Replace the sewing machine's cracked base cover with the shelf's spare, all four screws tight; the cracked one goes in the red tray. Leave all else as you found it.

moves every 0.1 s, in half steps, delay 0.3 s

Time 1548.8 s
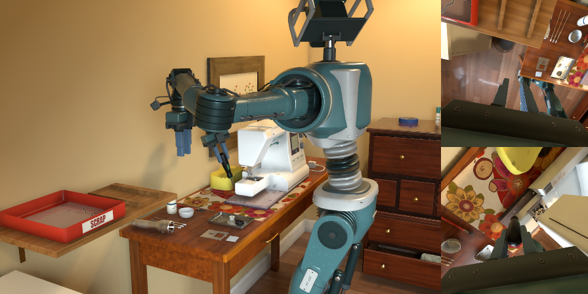C512 R499610706532595502585470543025e554544716 L470573573500600501547500588024e494531503

R504504500536606503500
R504504500536606503500
R504506500536606503500
R504506500536606503500
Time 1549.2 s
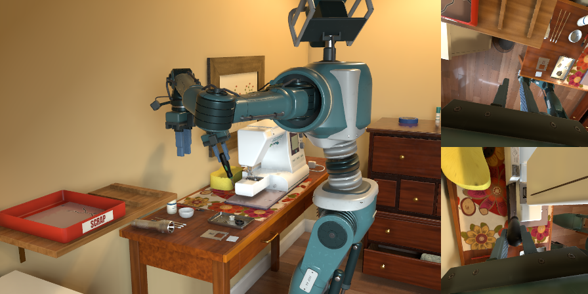C512 R499610706532595502584473453025e555543717 L470573573500600501547500588024e494531503

R502506500536606503500
R502506500536606503500
R502506500536606503500
R502506500536606503500
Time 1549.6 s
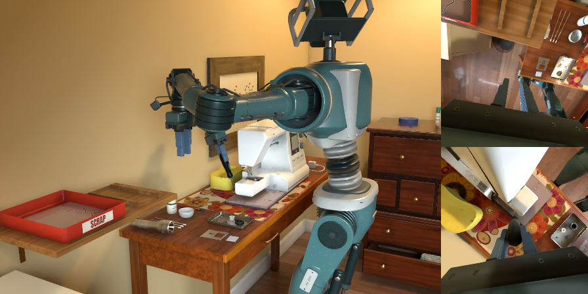C512 R500610706531595503534491406025e555543717 L470573573500600501547500588024e494531503

R502506500536604503500e500498500
R502506500536604503500
R502506500536606503500
R502506500536606503500
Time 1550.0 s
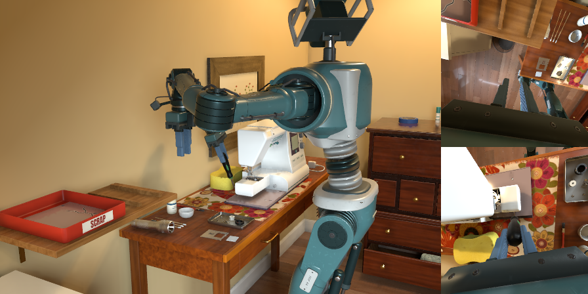C512 R500610706532595503457517411025e555544717 L470573573500600501547500588024e494531503

R502506502536606503500
R500506502536606503500
R500506502536606503500
R502506502536606503500
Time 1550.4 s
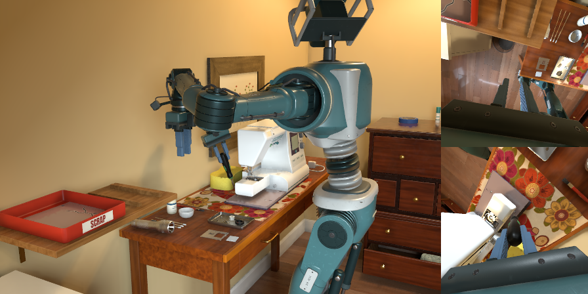C512 R499610705531595503407531483025e554543716 L470573573500600501547500588024e494531503

R502506502536606503500
R500506502536606503500
R500506502532598501500e498498498
R502502502520562502500
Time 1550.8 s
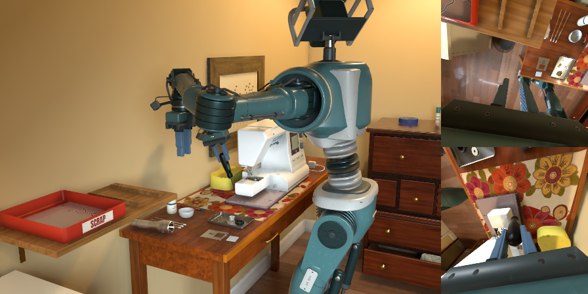C512 R499610705531595503425523562025e554544716 L470573573500600501547500588024e494531503

R502498502506516501500
R502498500488462499500
R502498500472418497500
R502498500465400495500
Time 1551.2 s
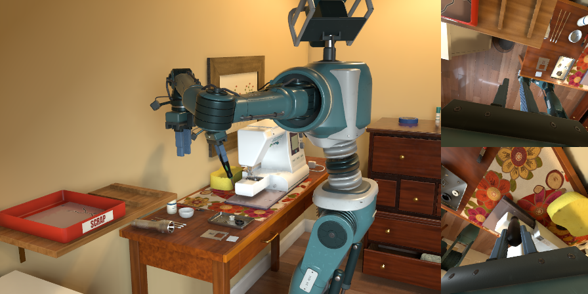C512 R499610706531595502459511591025e554543717 L470573573500600501547500588024e494531503

R502498500465396495500
R502498500466396497500
R500500500466396497500
R500500500464396497500
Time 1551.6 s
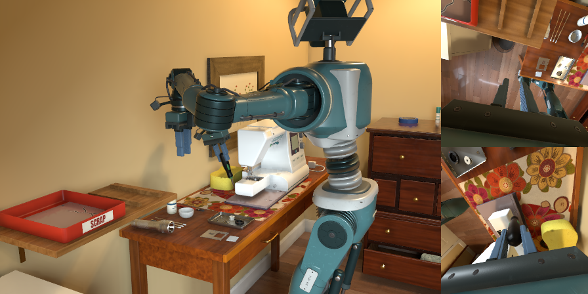C512 R500610706532595502413528540025e554543716 L470573573500600501547500588024e494531503

R502498500464396497500
R502498500464396499500
R500500500464396499500
R500500502466396497500
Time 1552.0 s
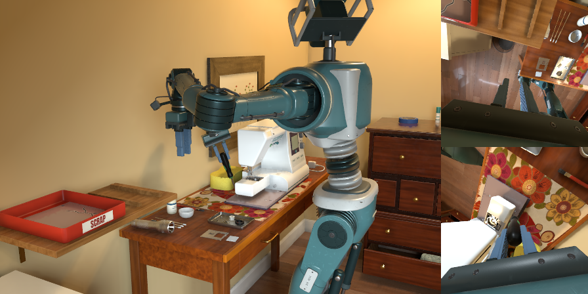C512 R500609705532595502414530460025e555543717 L470573573500600501547500588024e494531503

R500500502466396497500
R500500502464396497500
R500500502464396497500
R500500500466396497500
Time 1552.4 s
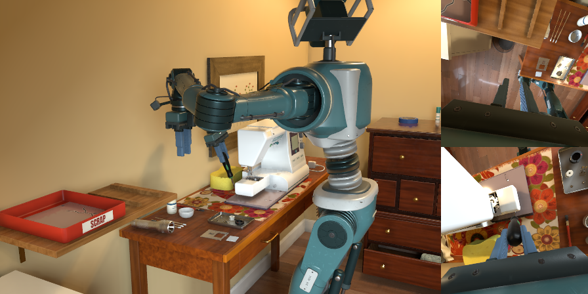C512 R500609706532595503461516409025e555543717 L470573573500600501547500588024e494531503

R498500500466396497500
R498500502464396497500
R498500502464396497500
R498500502464396497500
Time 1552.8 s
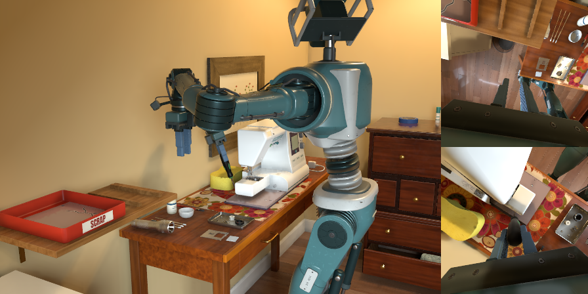C512 R500609706532595503546487412025e555543717 L470573573500600501547500588024e494531503

R498500500464396497500
R498500500464396497500
R498500498466396497500
R498500498466396497500
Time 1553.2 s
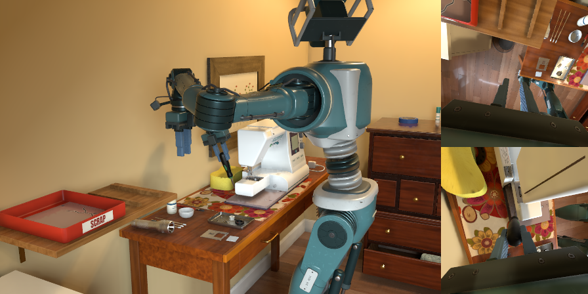C512 R499610706532595502592470476025e555543717 L470573573500600501547500588024e494531503

R498500498464396497500
R500500500464396497500
R500500498466396497500
R500500498466396497500
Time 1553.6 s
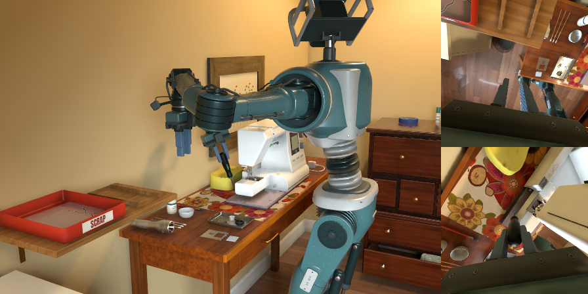C512 R499610706532595502578472556025e554544716 L470573573500600501547500588024e494531503

R498500498468404497500
R500504500480440498500
R502506500492478499500
hold
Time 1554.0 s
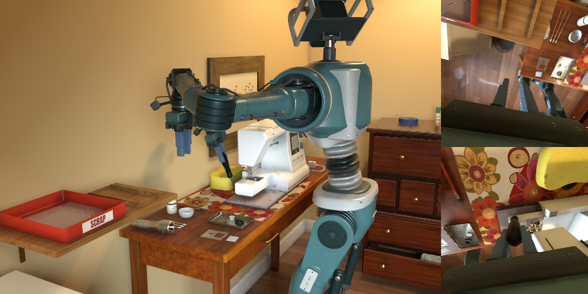C512 R499610706532595503516492598025e554544716 L470573573500600501547500588024e494531503

R502504500
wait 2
R502504502514544503500
R502504502530588503500
R502506502536604503500
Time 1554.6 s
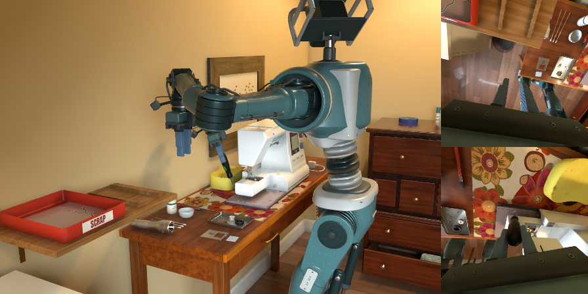C512 R499610706532595503506495600025e554544716 L470573573500600501547500588024e494531503

R502506502536606503500
R502504504536606503500
R502504504536606503500e502498502
R504504502536606503500
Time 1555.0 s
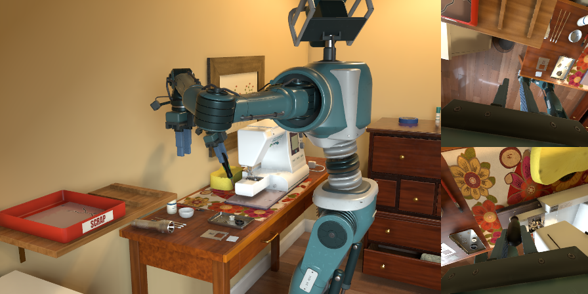C512 R499610706532595503553480582025e554544716 L470573573500600501547500588024e494531503

R504504502536606503500
R504504502536606503500
R504504500536606503500
R504504500536606503500
